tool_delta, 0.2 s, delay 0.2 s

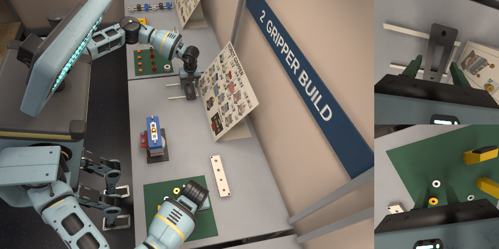R 45 939 242, -1 100 0, -99 -1 -17, 36. L 40 937 917, 0 100 0, 98 0 18, 70. Base. Camera 971, 2 82 57, 100 -3 0

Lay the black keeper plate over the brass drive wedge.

R500500500 L501500514 B500500500
